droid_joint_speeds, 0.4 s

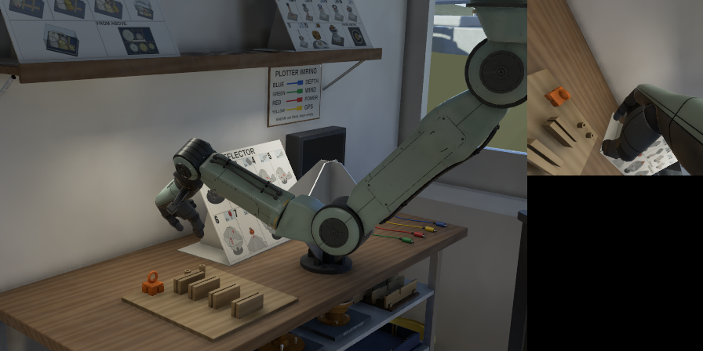R joints 40 35 77 -34 -78 0, 526 -546 149, -42 -32 -85, 58 -81 2, 29, tips 20 23 148, 20 90 150, 8 53 89, -13 48 79. Torso joints 705. Base. Camera 745 990 651, -25 -94 -23, -97 25 2

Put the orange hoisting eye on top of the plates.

[-0.27, 0.28, -0.73, -0.11, 0.19, 0.53, 0.74, 0.000, 0.000, 0.000, 0.000, 0.000, 0.000, 0.000, 0.000, 0.000, 0.000, 0.000, 0.000, 0.000, 0.000, 0.000, 0.000]
